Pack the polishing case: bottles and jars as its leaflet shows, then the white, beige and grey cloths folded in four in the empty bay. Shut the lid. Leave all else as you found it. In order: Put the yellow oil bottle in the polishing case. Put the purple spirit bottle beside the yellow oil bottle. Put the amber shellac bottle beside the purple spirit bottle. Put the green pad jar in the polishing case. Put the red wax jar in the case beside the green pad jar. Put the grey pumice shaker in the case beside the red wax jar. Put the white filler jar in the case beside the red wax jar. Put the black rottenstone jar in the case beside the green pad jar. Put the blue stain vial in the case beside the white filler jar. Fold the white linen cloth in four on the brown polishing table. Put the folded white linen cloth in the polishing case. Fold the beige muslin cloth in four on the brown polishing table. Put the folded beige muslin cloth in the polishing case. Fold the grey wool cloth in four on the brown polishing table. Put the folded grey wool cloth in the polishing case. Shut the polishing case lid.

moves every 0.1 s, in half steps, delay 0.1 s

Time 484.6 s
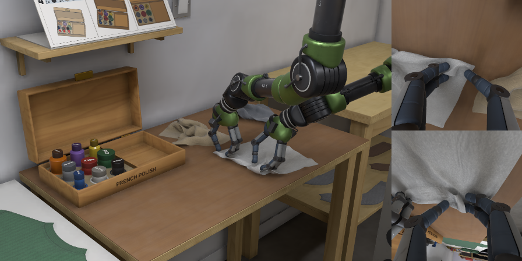C523 R554673593458590487565519427029t500477645i512525647m488522647e665587602 L527674618500600500423500564027t500523645i512478647m488478646e576587535

R490460490i500497499 L484462488
R501458499i500496499 L491460492
R512460505 L497460494
R516460509 L500462497
R517466511 L501464499
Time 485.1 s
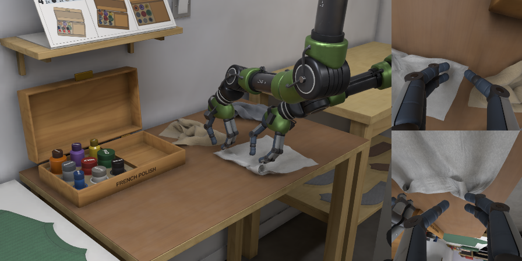C523 R553665592458590487565520427028t500477645i512523647m488522647e666587602 L524666616500600500423500564027t500523645i512478647m488478646e577587532

R516470509 L501470499
R512480505 L501480499
L501490499
hold
hold
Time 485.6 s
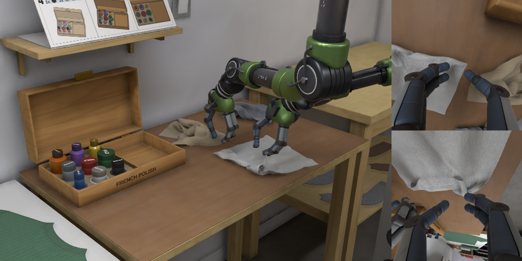C523 R555661593458590487565519427028t500477645i512522647m488522647e670587603 L524662616500600500423500564027t500523645i512478647m488478646e578587531

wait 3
R503500500
hold
hold
R519498515494512497500t500498500i500501500m500502500 L494498495504490501500t500502500i500498500m500498500
R535498533490524496500t500497500i500503500m500503500 L490496490507478504500t500503500i500497500m500497500
R551496548486538495500 L483494487512466505500i500497500m500497500
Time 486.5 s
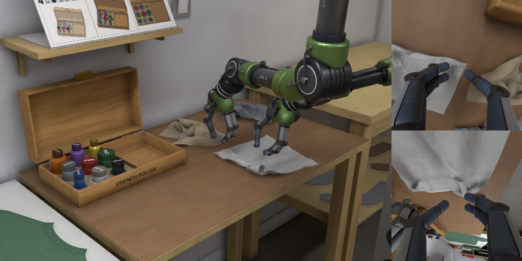C523 R556661595459590487563518424029t500476645i512523647m488523647e671587603 L524662616500600501422499562029t500524645i512477647m488477647e578587531

R559496554483544495500t500497500i500503500m500503500 L481494485513460507500t500503500i500497500m500497500
R562496557481550494500 L480496484516454506500
R562496560481556494500t500497500i500503500m500503500 L480496484516448504500t500503500i500497500m500497500
R560496559479562494500 L481496482517442502500
R559496557477566492500t500497500i500503500m500503500 L481496485517438502500t500503500i500497500m500497500
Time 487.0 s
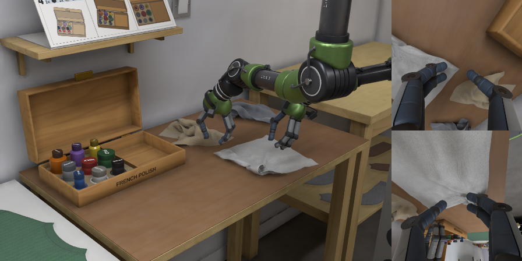C523 R568660607458590489534505406038t500472645i512527647m488527647e679586603 L519661613495599510406492534038t500528645i512473647m488473647e580587528

R557498553474572492500 L484496485517434499500
R553498549473576494500t500497500i500503500m500503500 L485496489518428498500t500503500i500497500m500497500
R548498542473580494500 L490496490520424494500
R542498537470584494500t500497500i500503500m500503500 L493498493519418491500t500503500i500497500m500497500
R536498528469592496500m500503500 L497498494519412488500
